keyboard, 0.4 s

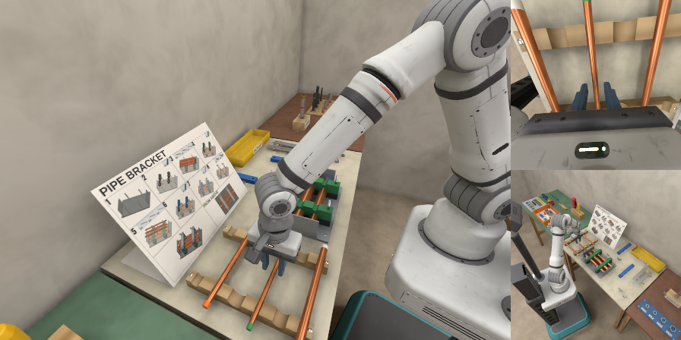R 25 505 346, -1 100 0, -90 -1 43, 30. Base. Camera 558, -2 54 84, 100 4 0

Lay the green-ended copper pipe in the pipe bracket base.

> a1 f13 s2
